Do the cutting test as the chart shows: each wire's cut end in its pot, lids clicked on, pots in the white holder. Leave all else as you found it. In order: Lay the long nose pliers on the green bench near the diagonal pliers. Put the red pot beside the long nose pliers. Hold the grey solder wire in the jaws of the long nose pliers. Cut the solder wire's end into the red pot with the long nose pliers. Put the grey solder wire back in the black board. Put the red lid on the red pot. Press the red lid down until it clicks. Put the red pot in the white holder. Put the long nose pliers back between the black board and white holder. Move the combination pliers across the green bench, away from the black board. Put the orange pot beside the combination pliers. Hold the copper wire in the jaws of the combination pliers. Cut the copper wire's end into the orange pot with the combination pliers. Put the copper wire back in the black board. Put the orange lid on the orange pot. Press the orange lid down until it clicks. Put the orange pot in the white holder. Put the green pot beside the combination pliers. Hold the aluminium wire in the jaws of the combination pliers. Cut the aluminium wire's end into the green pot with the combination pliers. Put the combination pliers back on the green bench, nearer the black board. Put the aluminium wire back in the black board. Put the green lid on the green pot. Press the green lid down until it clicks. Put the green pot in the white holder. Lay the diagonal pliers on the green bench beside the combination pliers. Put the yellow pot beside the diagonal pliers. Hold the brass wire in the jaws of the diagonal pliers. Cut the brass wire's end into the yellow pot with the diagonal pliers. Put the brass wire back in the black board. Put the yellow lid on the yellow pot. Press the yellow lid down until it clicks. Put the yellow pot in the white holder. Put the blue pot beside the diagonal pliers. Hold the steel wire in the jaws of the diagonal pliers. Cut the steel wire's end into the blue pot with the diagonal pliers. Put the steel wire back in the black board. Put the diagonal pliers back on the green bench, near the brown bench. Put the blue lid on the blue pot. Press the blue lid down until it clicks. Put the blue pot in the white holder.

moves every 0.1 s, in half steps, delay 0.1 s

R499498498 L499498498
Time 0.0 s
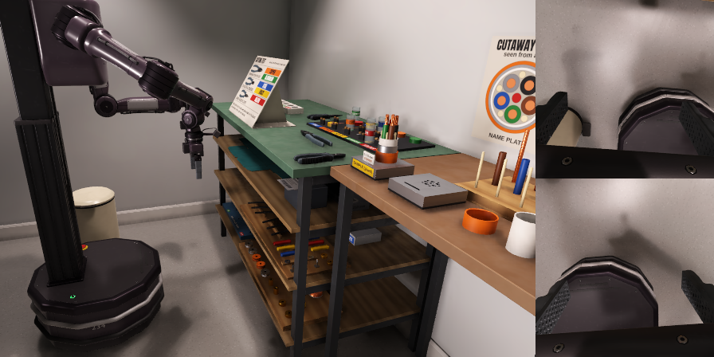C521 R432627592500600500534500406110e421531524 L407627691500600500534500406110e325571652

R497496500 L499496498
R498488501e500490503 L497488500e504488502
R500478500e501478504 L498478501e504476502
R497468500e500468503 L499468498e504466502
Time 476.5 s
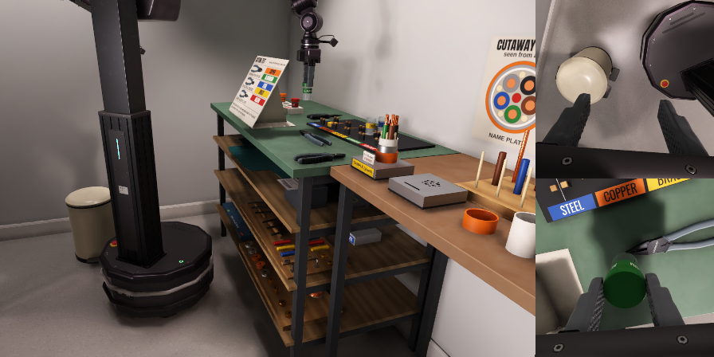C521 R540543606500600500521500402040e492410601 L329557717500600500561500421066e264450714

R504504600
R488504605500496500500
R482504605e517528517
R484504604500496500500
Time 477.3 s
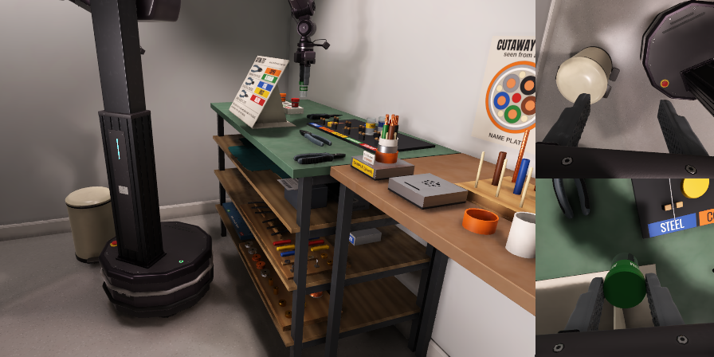C521 R539546652500600500526500403040e500427606 L329557718500600500561500421066e264450714

R486504597
R484502598502498499500
R481504601500496500500e496610572
R481504601500496500500e503558587
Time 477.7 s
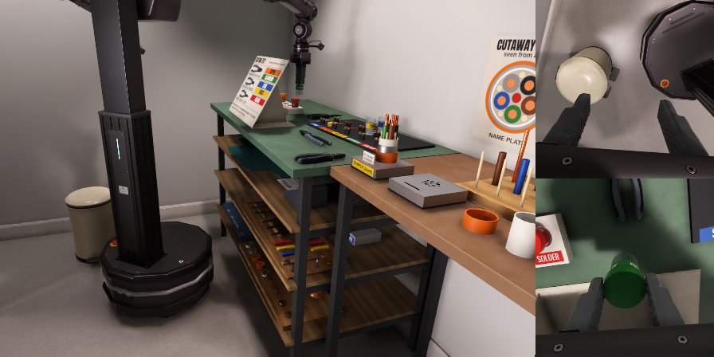C521 R536547674500600501527501404040e501458610 L329557717500600500561500421066e264450714

R483502599500496500500e508522588
R484502598e505510591
R487500601502498499500e500506598
R487502604502496499500e492504604
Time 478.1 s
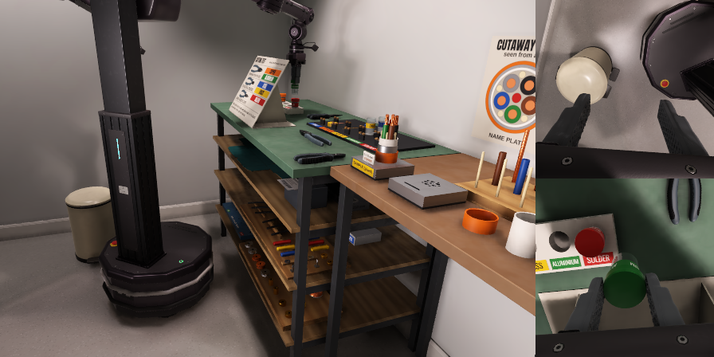C521 R533549696499600500530500405040e502466629 L329557718500600500561500421066e264450714

R485502602502496499500e487496611
R486502591e481492601
R490500574502498499500
R492500546
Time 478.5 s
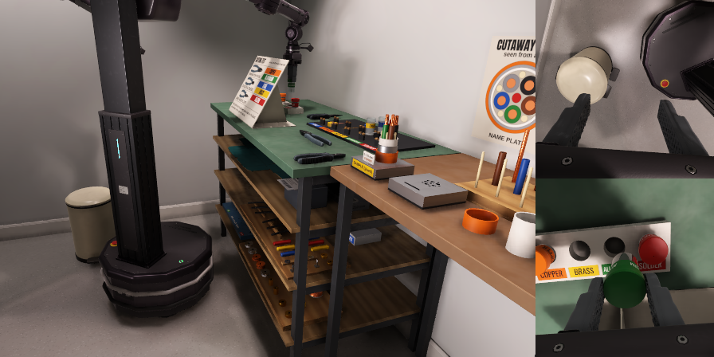C521 R530550718500600500532500405040e499466651 L329557718500600500561500421066e263450714

R495498515502498499500
hold
hold
hold
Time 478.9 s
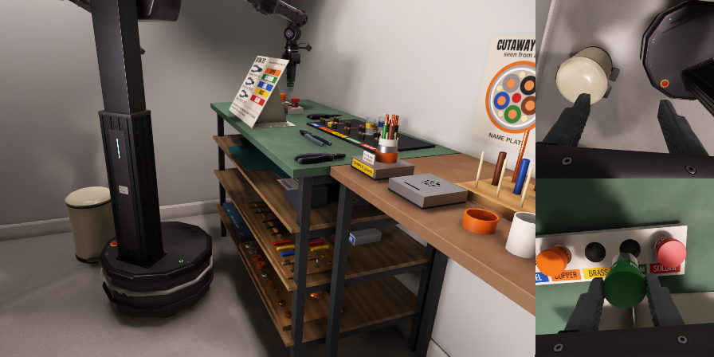C521 R529550722500600500533500406040e497465658 L329557717500600500561500421066e263450714

hold
R496498501 L498500501
R496498501 L497500503
hold
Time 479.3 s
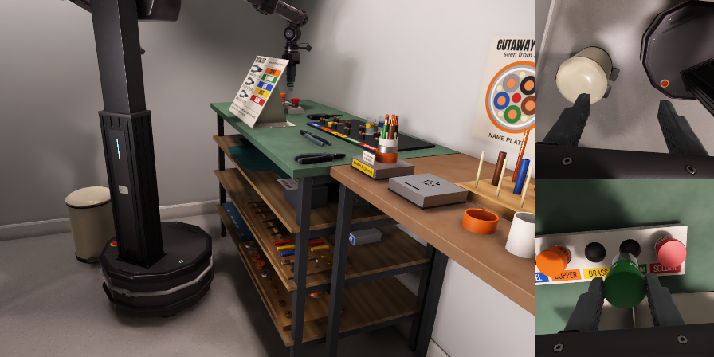C521 R529550722500600500533500406040e497465658 L329557718500600500561500421066e263450714

hold
R499502496
R501524492 L499500498
R501546489
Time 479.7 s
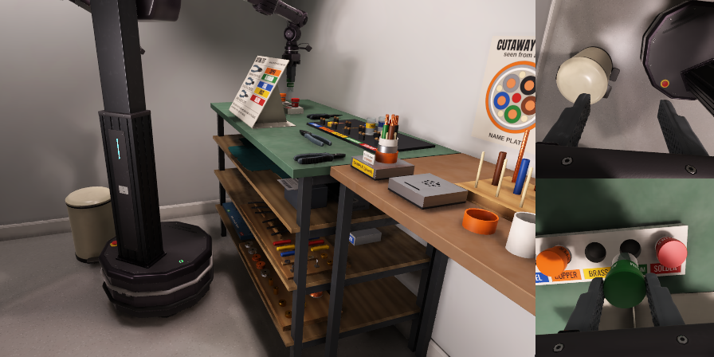C521 R529551722500600501533500406040e497466658 L329557718500600500561500421066e263450714

R501552489
R502548490500500500500
R501540492
R499528496
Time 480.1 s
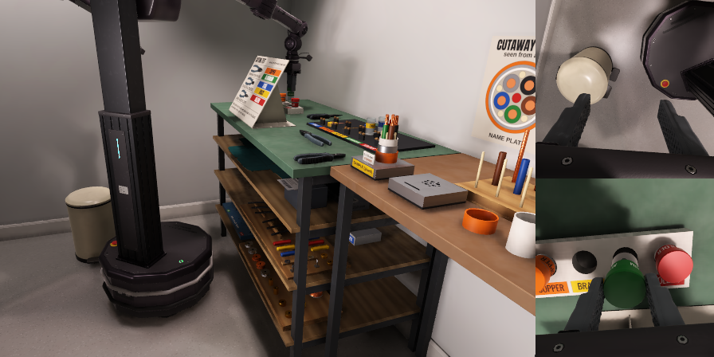C521 R530562720500600500533500406040e495469660 L329557718500600500561500421066e263450714

R497514497
hold
hold
hold
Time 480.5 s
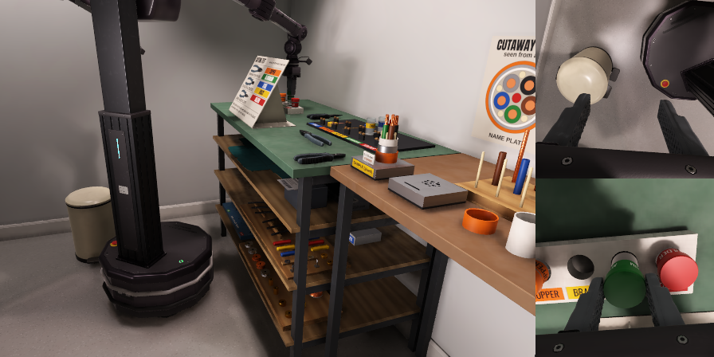C521 R530565720500600500533500406040e493471661 L329557718500600500561500421066e263450714

hold
hold
R497496497
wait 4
R497502497
R497508497
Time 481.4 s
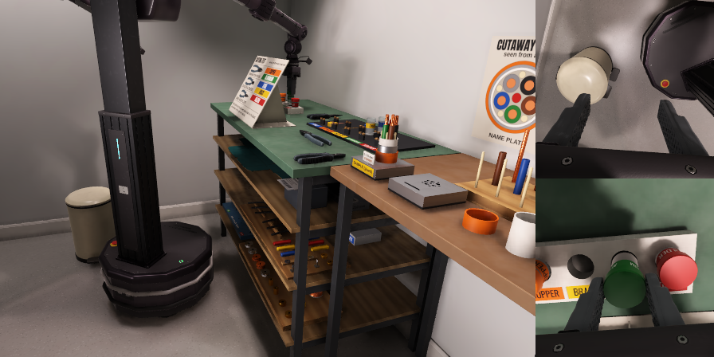C521 R530565720500600500533500406040e493471661 L329557718500600500561500421066e263450714

R497510497
R497506497
hold
hold
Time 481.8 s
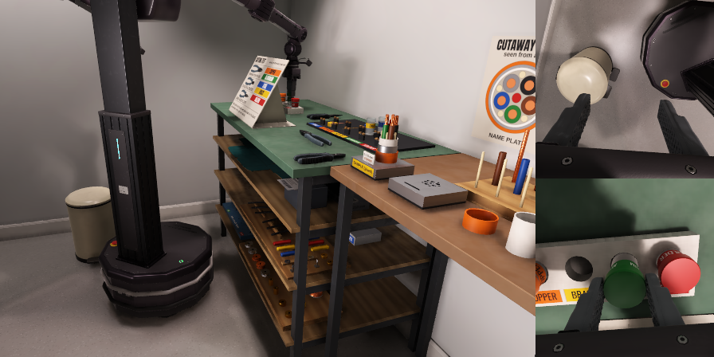C521 R530567720500600500533500406040e493472662 L329557718500600500561500421066e263450714

hold
R499506496
R497514497
R497518497
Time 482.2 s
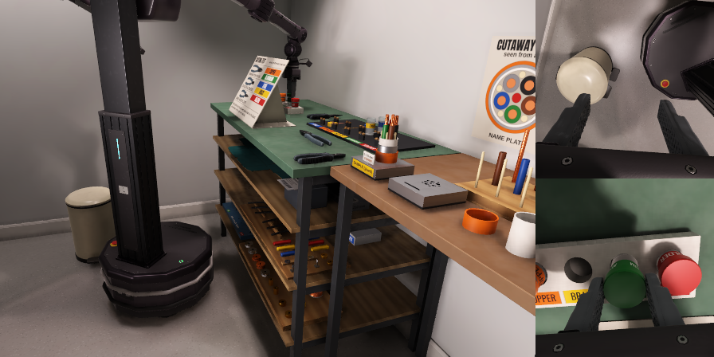C521 R530568720500600500533500406040e492472662 L329557718500600500561500421066e263450714

R497518497
R497510497499500498500
hold
hold
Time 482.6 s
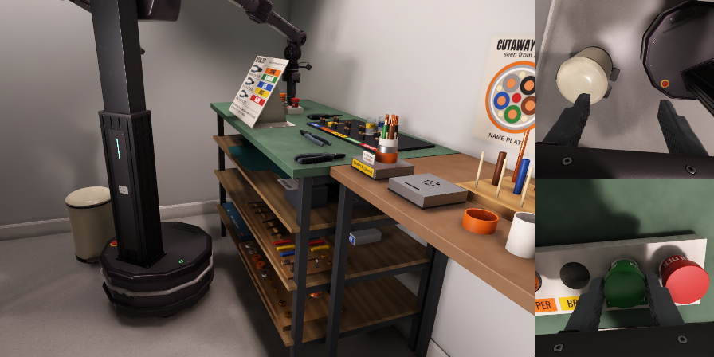C521 R530572720500600500533500406040e490473665 L329557718500600500561500421066e263450714

hold
hold
R499498496500500500510
hold
hold
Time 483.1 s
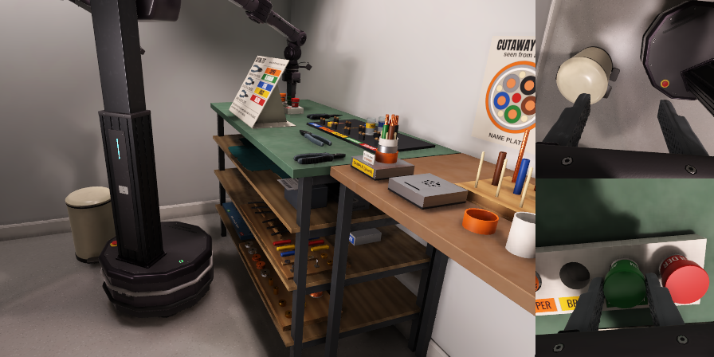C521 R530572720500600500533500406040e490473665 L329557718500600500561500421066e263450714

hold
hold
hold
R496492498
R496474498
